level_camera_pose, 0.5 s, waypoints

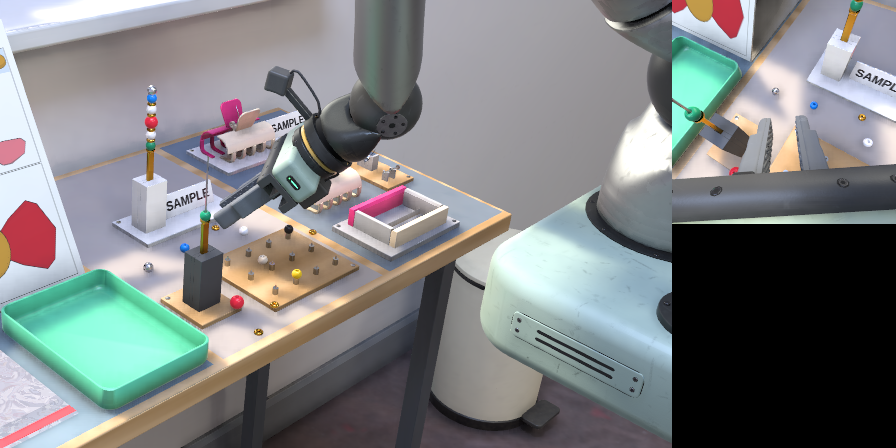R -60 557 1035, -71 70 9, 12 0 99, 22. Camera 647, 5 48 88, 99 -11 0
R485639509429570509512500599022

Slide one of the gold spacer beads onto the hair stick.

R480650535438566542557500582022
